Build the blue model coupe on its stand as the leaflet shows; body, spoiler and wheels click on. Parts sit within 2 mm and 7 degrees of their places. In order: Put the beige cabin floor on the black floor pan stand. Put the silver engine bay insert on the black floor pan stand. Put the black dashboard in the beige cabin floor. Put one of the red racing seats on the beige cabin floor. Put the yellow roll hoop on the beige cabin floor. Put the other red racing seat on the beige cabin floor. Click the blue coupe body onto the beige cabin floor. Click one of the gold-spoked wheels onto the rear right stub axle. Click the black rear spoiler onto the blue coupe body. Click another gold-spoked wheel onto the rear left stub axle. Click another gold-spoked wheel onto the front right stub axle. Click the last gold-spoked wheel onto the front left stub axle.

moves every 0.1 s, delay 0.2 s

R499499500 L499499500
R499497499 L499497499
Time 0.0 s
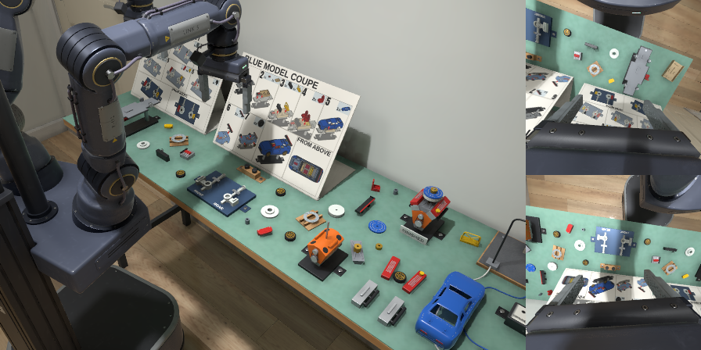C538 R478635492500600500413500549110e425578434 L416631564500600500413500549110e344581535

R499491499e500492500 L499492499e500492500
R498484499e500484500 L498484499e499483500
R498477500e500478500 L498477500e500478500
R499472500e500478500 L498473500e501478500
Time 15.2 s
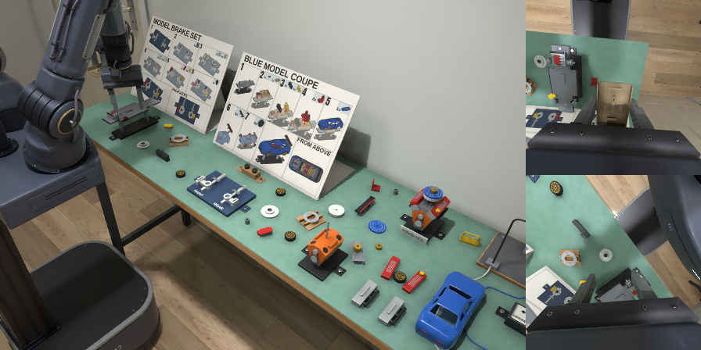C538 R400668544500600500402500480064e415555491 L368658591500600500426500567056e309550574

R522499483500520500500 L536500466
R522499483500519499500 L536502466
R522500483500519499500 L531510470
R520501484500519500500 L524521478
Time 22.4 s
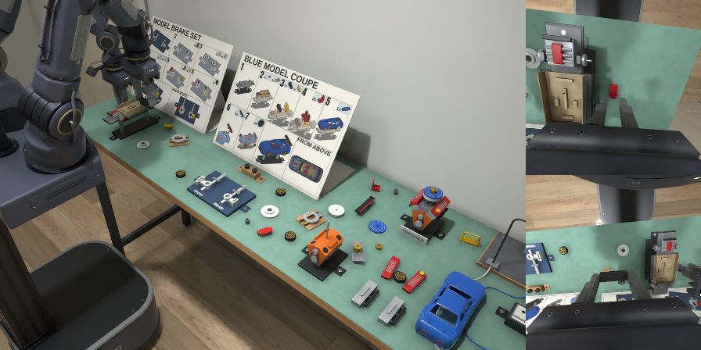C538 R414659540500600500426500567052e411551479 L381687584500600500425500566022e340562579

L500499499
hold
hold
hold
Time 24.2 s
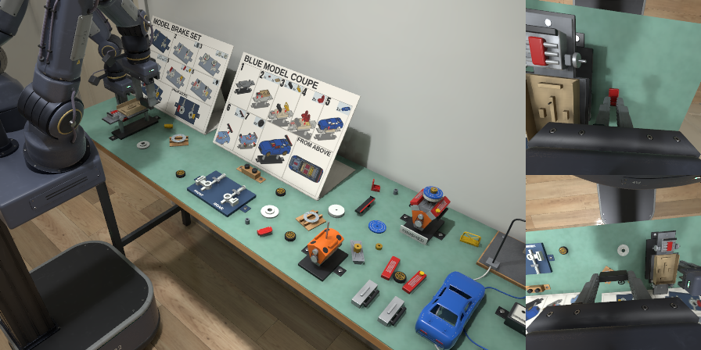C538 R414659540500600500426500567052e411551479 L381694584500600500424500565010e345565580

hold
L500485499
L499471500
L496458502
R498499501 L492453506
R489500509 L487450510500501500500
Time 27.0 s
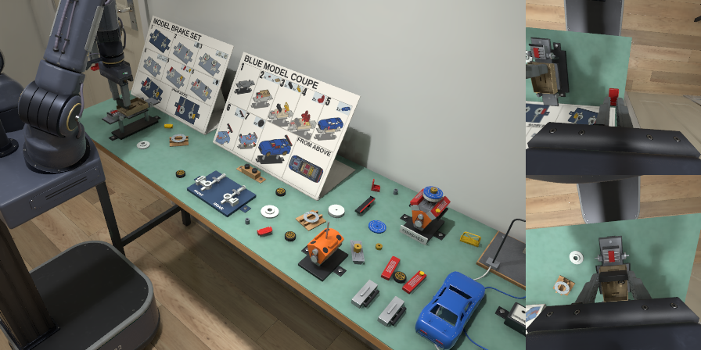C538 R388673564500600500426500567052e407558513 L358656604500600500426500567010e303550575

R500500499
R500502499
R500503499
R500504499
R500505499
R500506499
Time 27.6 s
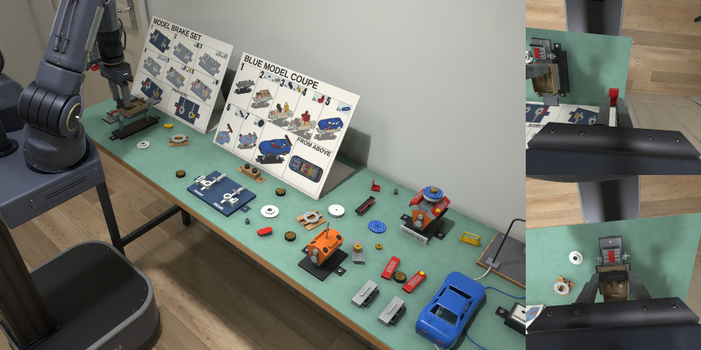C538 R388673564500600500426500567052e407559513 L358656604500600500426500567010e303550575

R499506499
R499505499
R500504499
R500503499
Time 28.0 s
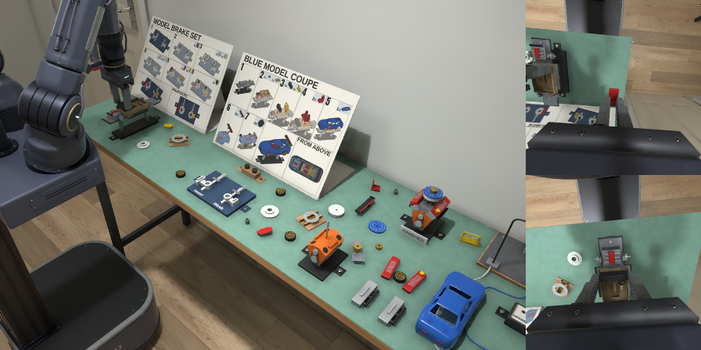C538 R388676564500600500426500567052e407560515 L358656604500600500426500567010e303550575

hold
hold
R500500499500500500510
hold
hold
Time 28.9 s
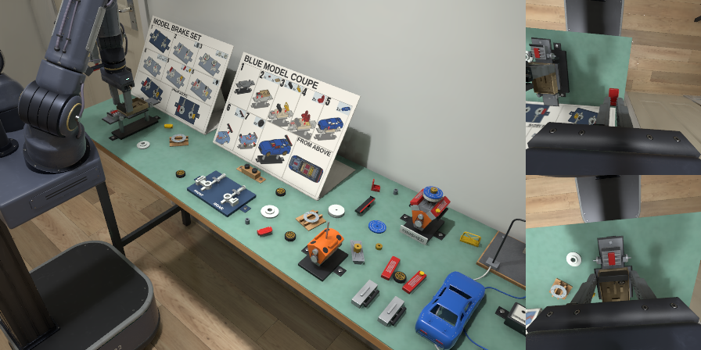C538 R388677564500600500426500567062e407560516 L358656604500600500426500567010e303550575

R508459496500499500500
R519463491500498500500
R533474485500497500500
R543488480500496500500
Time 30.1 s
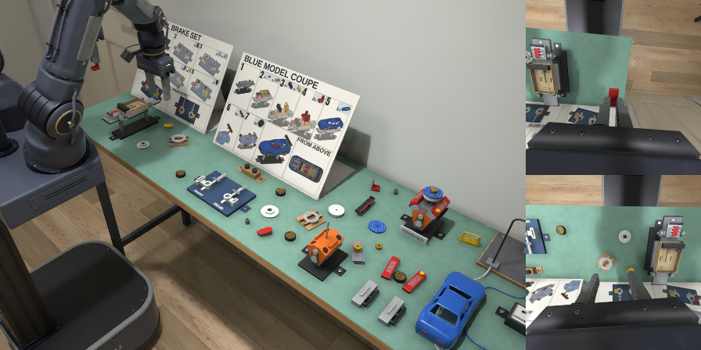C538 R426659548500600500419500559052e416554485 L358656604500600500426500567010e303550575

R546499479500497499500
R547500479500497499500
R547500478500497500500
R546501479500497500500
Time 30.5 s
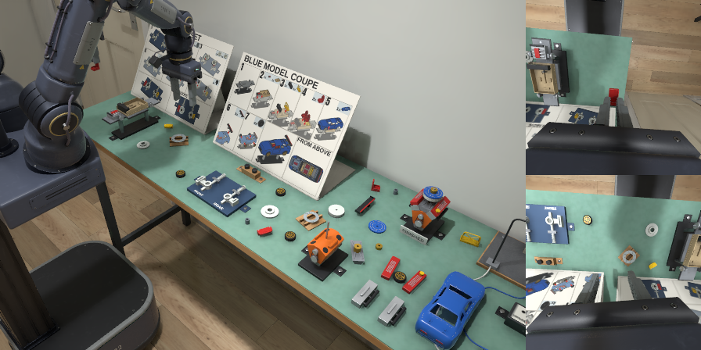C538 R446659539499600500416499555052e420556480 L358656604500600500426500567010e303550575

R544503480500497499500
R537506483500497499500
R525508488500498499500
R514508493500498499500
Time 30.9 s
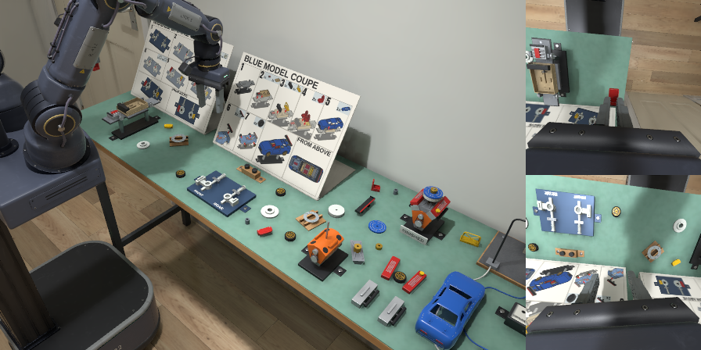C538 R466660530499600500414499551052e425559478 L358656604500600500426500567010e303550575

R505504497
R500501499500500500500
R499499500
hold
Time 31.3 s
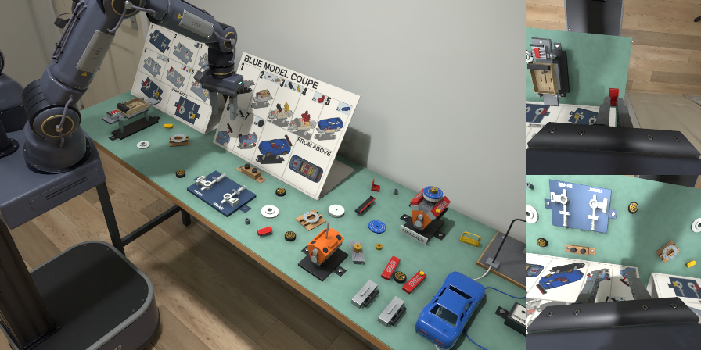C538 R473663527500600500413500549052e428561478 L358656604500600500426500567010e303550575

B500499500
B500495500
B500488500
B500481500
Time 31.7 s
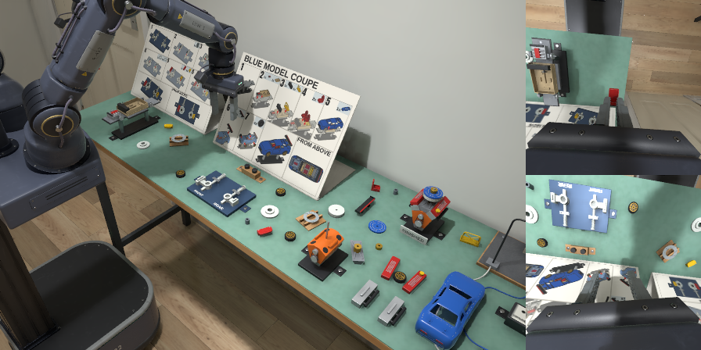C538 R473663527500600500413500549052e428562478 L358656604500600500426500567010e303550575

B500474500
B500468500
B500462501
B501457501
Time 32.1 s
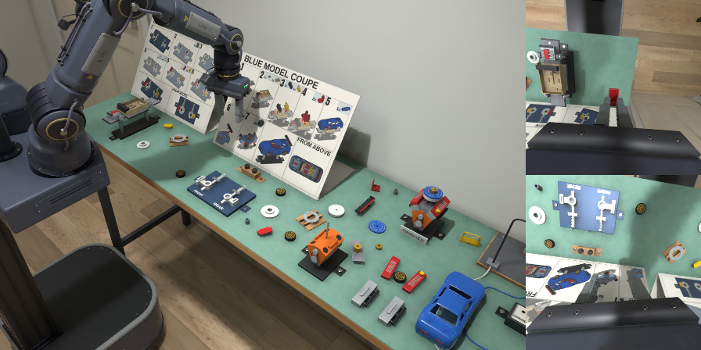C538 R478663522500600500413500549052e434561474 L363656599500600500426501567010e308550570

B501450500
B500445500
B500441500
B500436501
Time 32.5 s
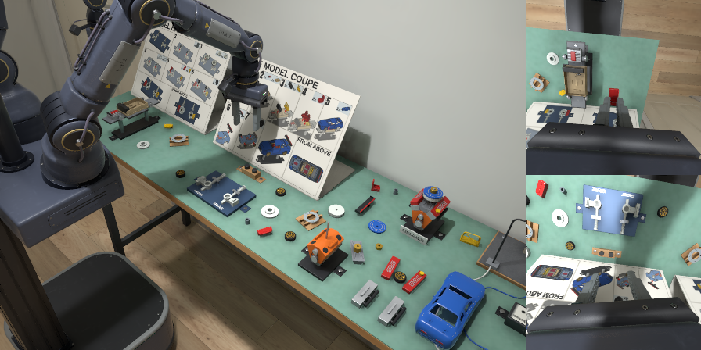C538 R492663511500600500413500549052e448561462 L377656588500600500426501567010e322550558

B500434500
B500430500
B501427500
B501427501
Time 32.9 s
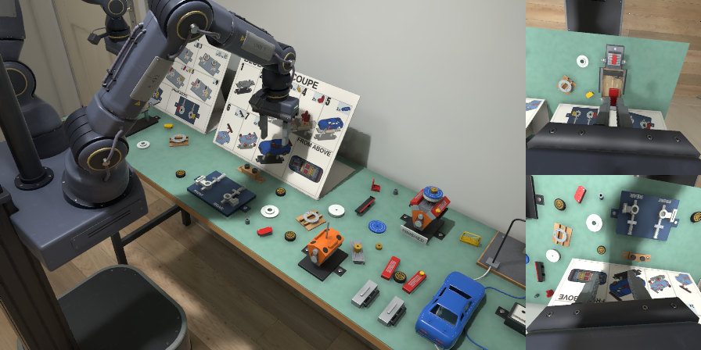C538 R511663493500600500413500549052e467561444 L396656570500600500426500567010e341550541

B501426501
B500425501
B500424500
B500426500
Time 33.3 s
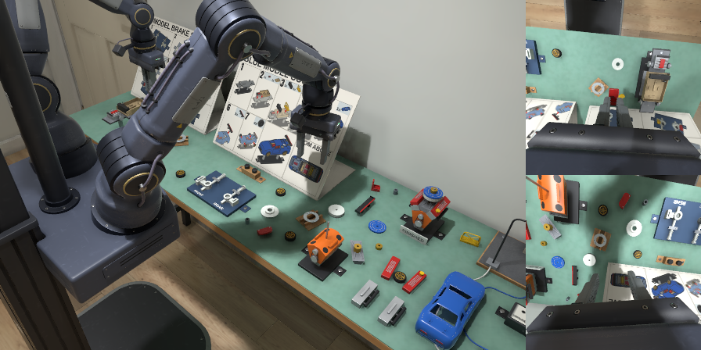C538 R535663473500600500413500549052e490562424 L419656550500600500426500567010e364550520

B501427500
B501428501
B501432501
B500435500
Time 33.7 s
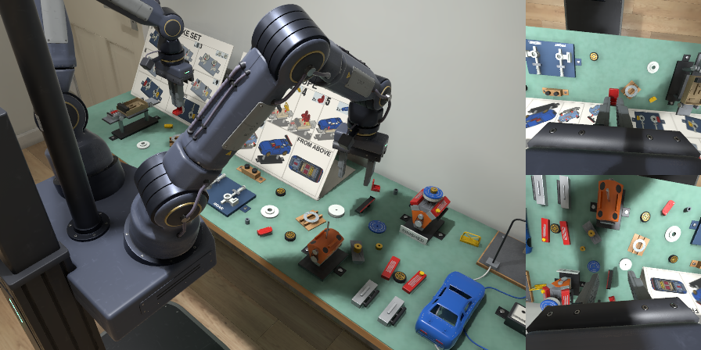C538 R558663452500600500412500548052e514561403 L443656529500600500426500567010e388550499

B500440500
B500444500
B500447501
B500455500
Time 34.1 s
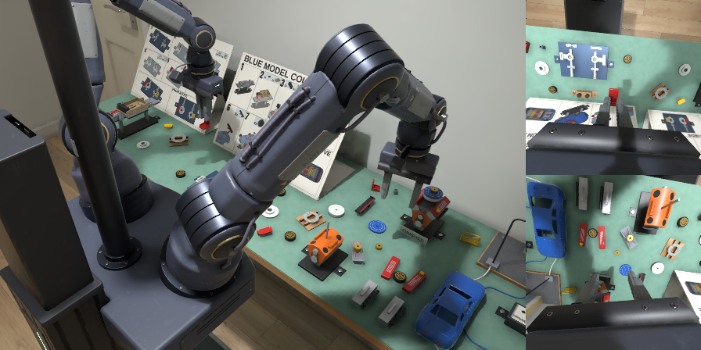C538 R577663436500600500412499548052e534561385 L462656512500600500426500567010e408550481

B501459500
B501465500
B500471501
B500479500
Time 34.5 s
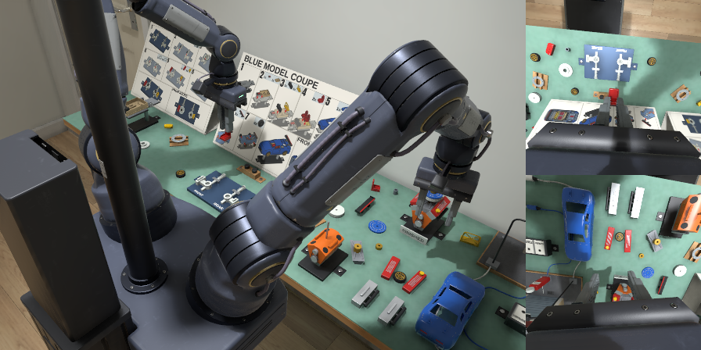C538 R594663421500600500412499548052e549561372 L479656497500600500426500567010e423550468

B500485500
B500492500
hold
hold
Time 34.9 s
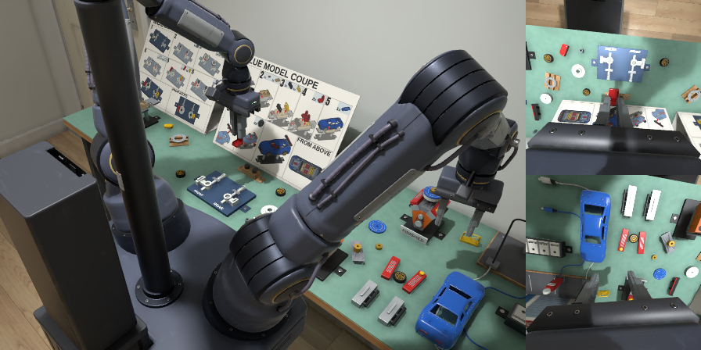C538 R601663414500600500412500548052e557561366 L486656491500600500426500567010e430550461

L499500500
hold
hold
hold
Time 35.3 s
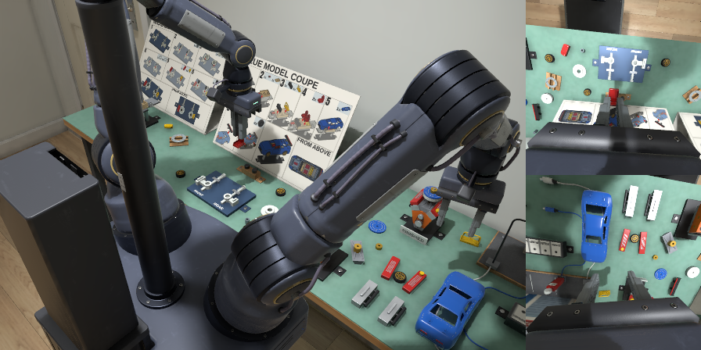C538 R602663414500600500412500548052e557561365 L486656490500600500425500567010e431550461

hold
R502487502
R505473505
R508459508
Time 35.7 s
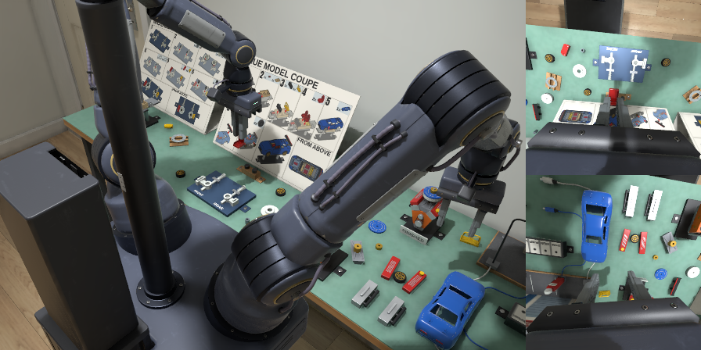C538 R602663414500600500412500548052e558561365 L486656490500600500425500567010e431550461

R509454509
R511450511
R512452512
R518455517
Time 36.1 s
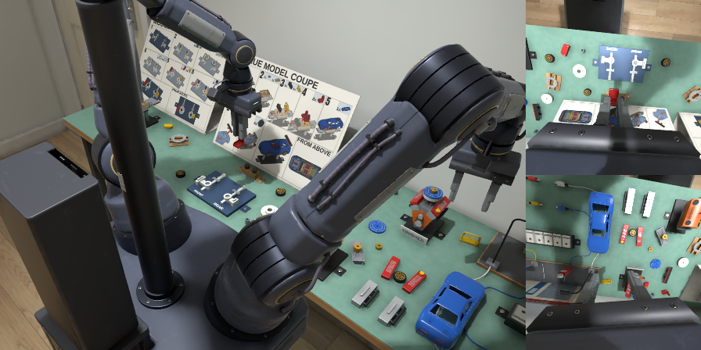C538 R606646418500600500412500548052e555559365 L486656490500600500425500567010e431550461

R523465521
R528485526
R530508528
R527528525
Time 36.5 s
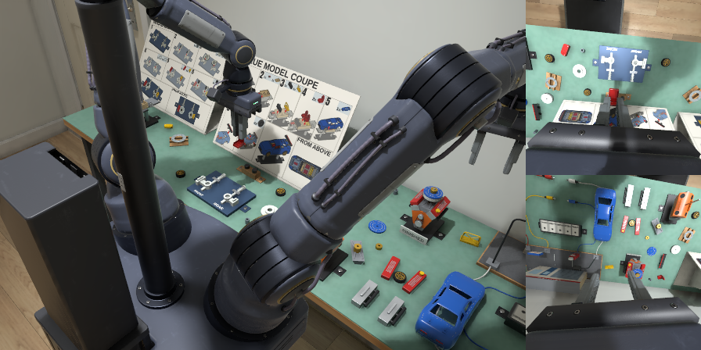C538 R614629426500600500412499548052e557561370 L486656490500600500425500567010e431550461

R521541520
R515547514500500499500
R511549510
R510550509
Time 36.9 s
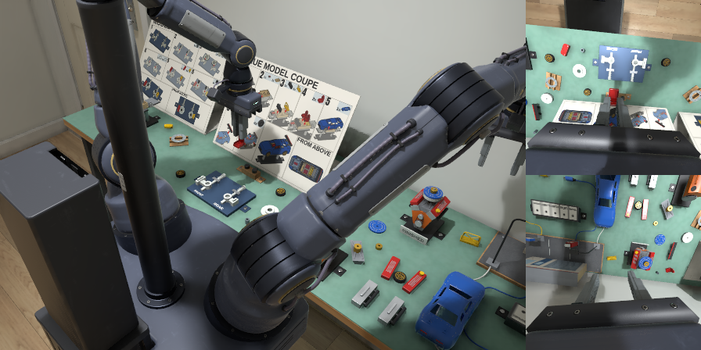C538 R624639435499600500412499548052e566572382 L486656491500600500425500567010e431550461

R509550508
R505550505
R502550502
R500548501
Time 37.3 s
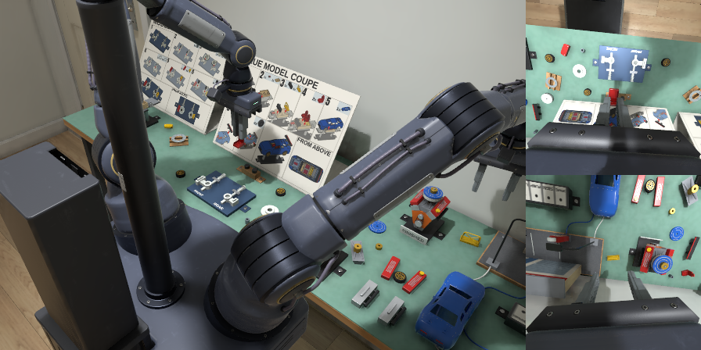C538 R629662439500600500412500548052e572582388 L486656490500600500425500567010e431550461

R499544500
R499535499
R500522499
R499511499
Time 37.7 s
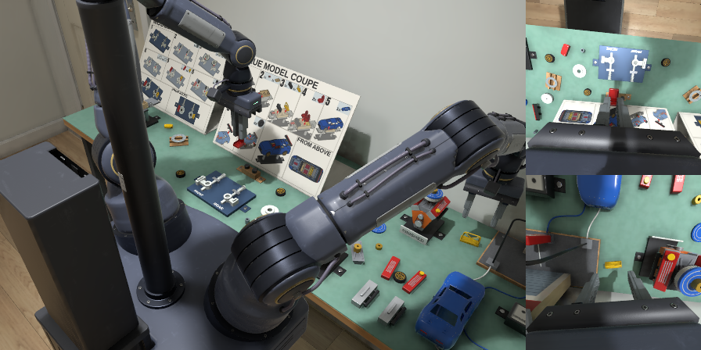C538 R629681440500600500412500548052e577591391 L486656490500600500425500567010e431550461

hold
R499499500
R499499500
hold
hold
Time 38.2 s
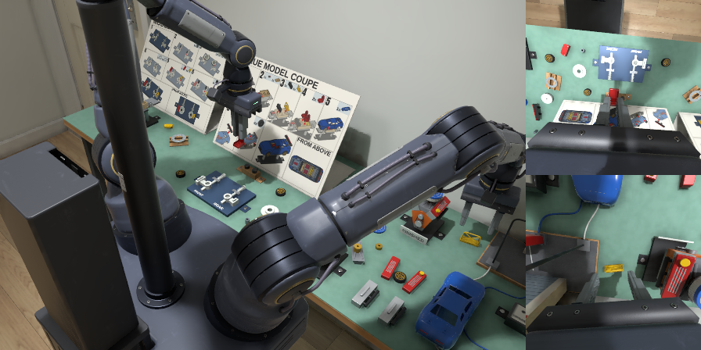C538 R629687440500600500412500548052e578594391 L486656490500600500425500567010e431550461

R499509500
R499518500
R499521500
R499516500
R499509500500499500500
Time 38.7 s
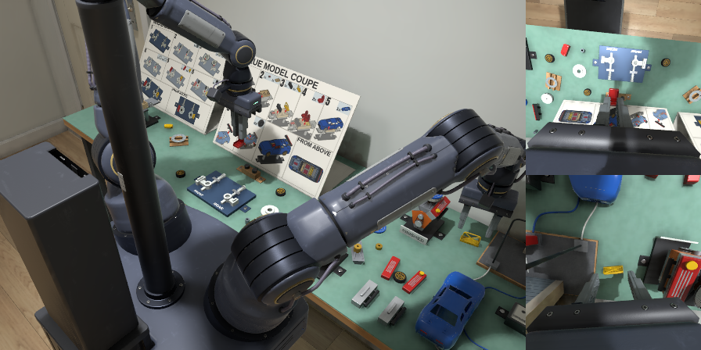C538 R629691440500600500412500548052e578596392 L486656490500600500425500567010e431550461

hold
hold
R499499500500500500477
hold
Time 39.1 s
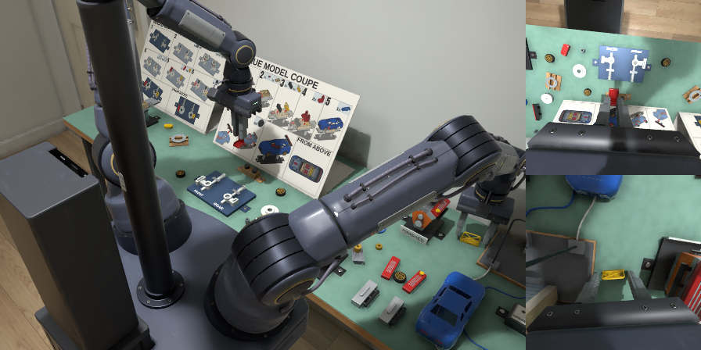C538 R629696440500600500412500547052e579599393 L486656490500600500425500567010e431550461

hold
hold
R499499499
hold
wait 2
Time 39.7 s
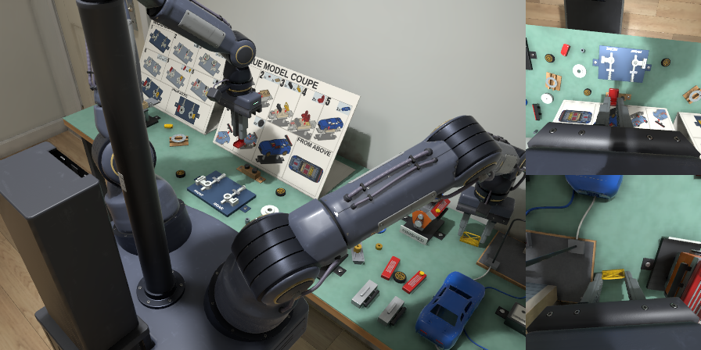C538 R629696440500600500412500547040e579599393 L486656490500600500425500567010e431550461

R499484500
R499468500e496485493
R499453500
R499446499
R498442500
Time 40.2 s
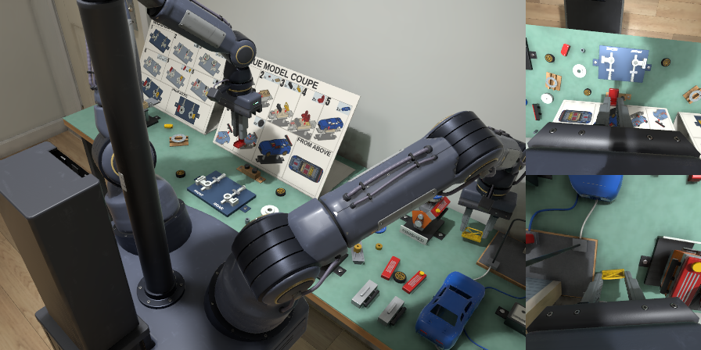C538 R629689440500600500412500547039e578596392 L486656490500600500425500567010e431550461

R494445500500501500500
R483449500500503500500
R470457500500504500500
R457473501500504500500
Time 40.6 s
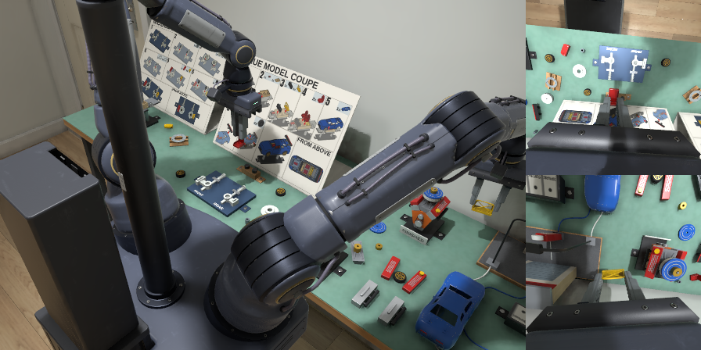C538 R629667440500600500412500548039e574585388 L486656490500600500425500567010e431550461

R448487502500504500500
R444496503500504501500
R442498503500504501500
R442499502500504501500
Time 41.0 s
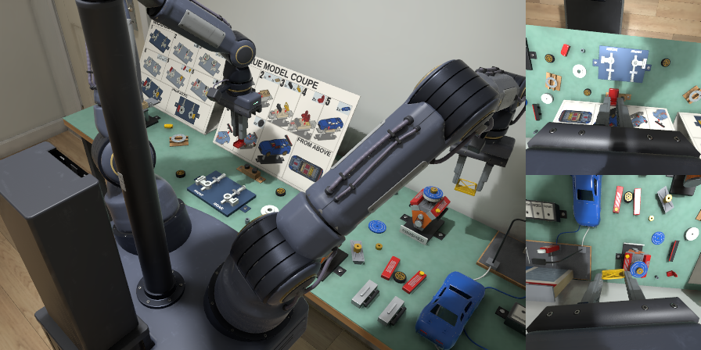C538 R612655441501600500415500553039e564571383 L486656490500600500425500567010e431550461

R443499502500504500500
R442499502500504500500
R442499502500504501500
R443500502500503501500
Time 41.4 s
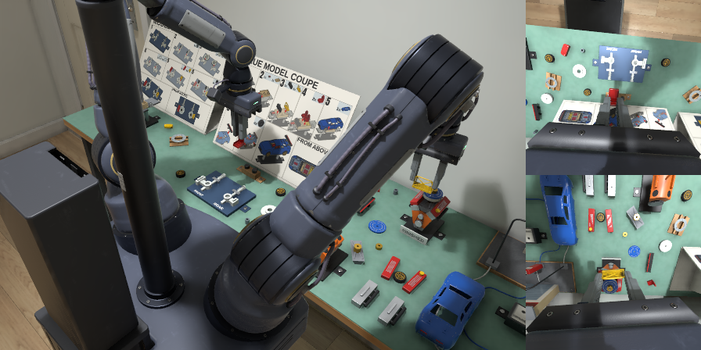C538 R588654442500600500418500558039e555561380 L486656490500600500425500567010e431550461

R443500503500503501500
R444501503499504500500
R449504502499504500500
R462507501500503501500
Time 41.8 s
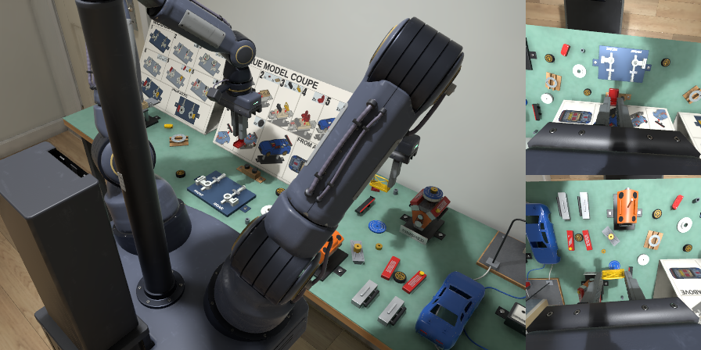C538 R565654443500600500422500562039e547556378 L486656490500600500425500567010e431550461

R474509500501502501500e499501504
R488507499
hold
hold
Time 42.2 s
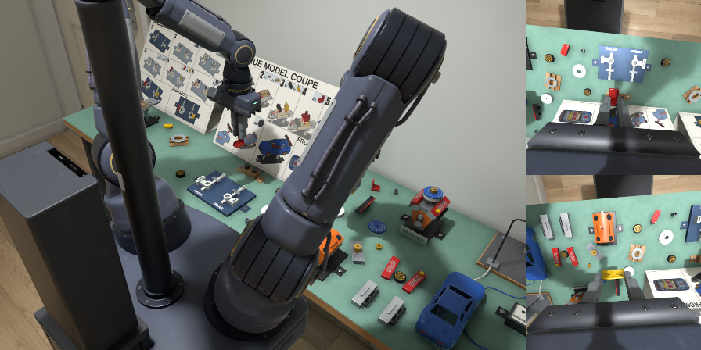C538 R548657444500600500425500566039e543554380 L486656491500600500425500567010e431550461

hold
R499499500
B500503500
B500510500
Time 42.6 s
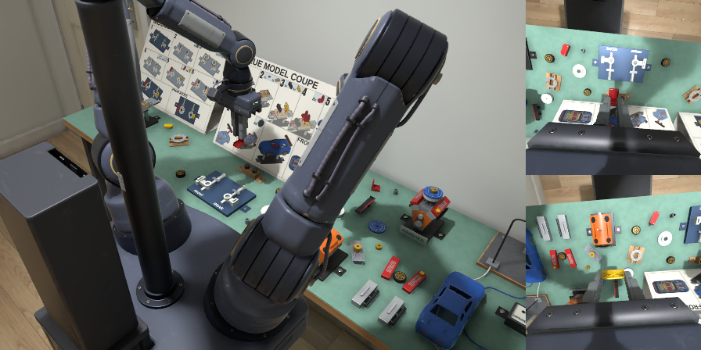C538 R547658444500600500425500566039e543555380 L486656490500600500425500567010e431550461

B500518500
B500525500
B500532500
B500538499
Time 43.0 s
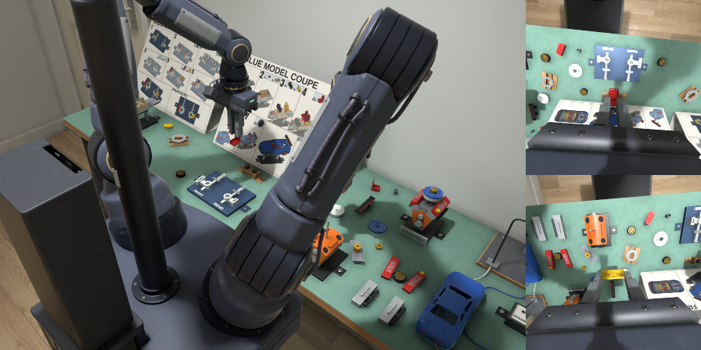C538 R543658448499600500425500566039e540555383 L483656494500600500425500567010e428550463

B499544499
B499551500
R498499500 B500556500
B500561500
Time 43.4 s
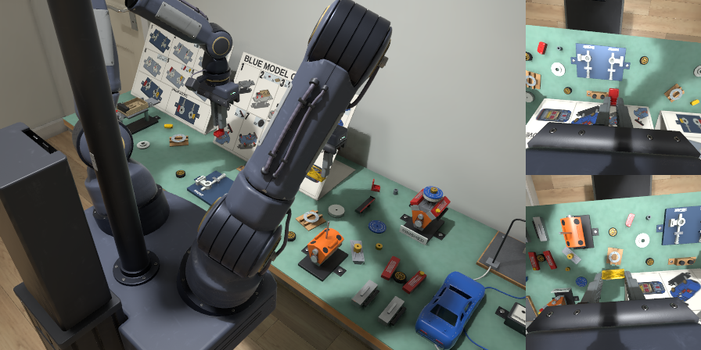C538 R531658458499600500425500566039e529555393 L470656505500600500426500567010e417550474

B500565499
B499569499
B499571500
B499572500
